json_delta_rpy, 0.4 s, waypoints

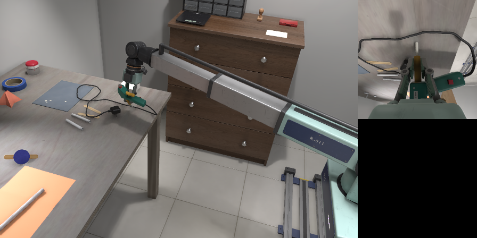R 995 -239 72, 6 26 -96, -99 15 -2, 15. Base. Camera 461 879 855, 21 -79 -58, -95 -30 6

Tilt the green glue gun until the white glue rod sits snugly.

{"arm": {"position": {"x": 1.6, "y": 67.9, "z": -11.0}, "rotation": {"roll": -31.9, "pitch": 4.5, "yaw": 1.2}, "grip": 0.00}, "base": {"forward": 0.0, "left": 0.4, "turn_left": 0.0}}
